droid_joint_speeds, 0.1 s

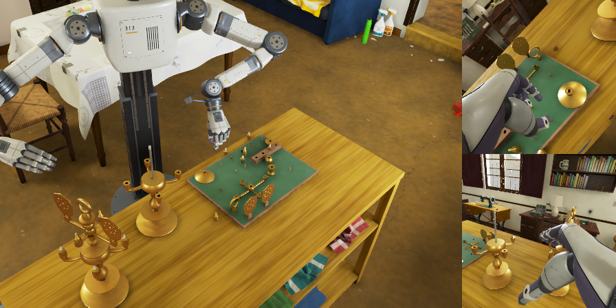R joints 31 63 -13 69 129 -77 -40, 550 -425 1179, 2 69 -72, 79 44 44, 96, tips 15 -12 123, 21 106 124, 4 106 125, -13 107 122, -28 104 102. L joints 57 60 -98 132 13 -69 95, 410 185 955, 1 -9 -100, -100 -4 -1, 17, tips 15 -25 124, 15 -69 126, 6 -44 74, -10 -40 66, -22 -39 60. Torso joints 844. Base. Camera 1721 -324 2156, -68 31 -66, 38 93 4

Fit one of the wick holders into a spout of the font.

[0.00, 0.01, 0.00, 0.02, 0.00, 0.01, 0.02, 0.00, 0.000, 0.000, 0.000, 0.000, 0.000, 0.000, 0.000, 0.000, 0.000, 0.000, 0.000, 0.000, 0.000, 0.000, 0.000, -0.20, 0.50, -0.30, 0.07, -0.52, 0.35, -0.01, 0.82, 0.000, 0.000, 0.000, 0.000, 0.000, 0.000, 0.000, 0.000, 0.000, 0.000, 0.000, 0.000, 0.000, 0.000, 0.000, -0.007, 0.000, 0.000, 0.00]
